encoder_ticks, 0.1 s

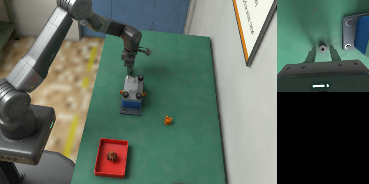R joints -55 59 67 0 53 55, 459 461 24, 0 0 -100, 0 -100 0, 42. Torso joints 513. Base. Camera 591 -696 1175, -4 66 -75, 99 14 6
1419,2725,2813,2048,2653,2679,42,513,0,0,2048

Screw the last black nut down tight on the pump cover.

1419,2724,2815,2046,2649,2680,2,513,0,0,2048
